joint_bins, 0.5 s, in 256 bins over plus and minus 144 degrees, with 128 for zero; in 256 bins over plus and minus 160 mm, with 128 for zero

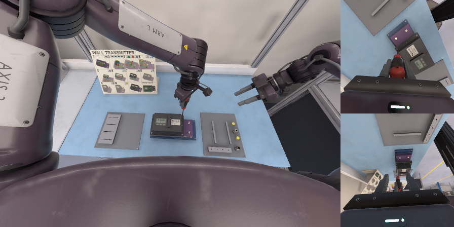R joints 103 79 -106 94 -73 42 20, 447 -326 263, 0 67 -75, -100 0 1, 48. L joints 123 -9 -128 90 -46 33 -123, 454 -75 222, 1 0 -100, -72 70 -1, 33. Torso joints 864. Base. Head 0 60. Camera 122 -4 692, 49 0 -87, 0 -100 0

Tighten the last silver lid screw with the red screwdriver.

128 128 128 128 128 128 128 110 128 128 128 128 128 129 127 0 128 128 128 128 128 128
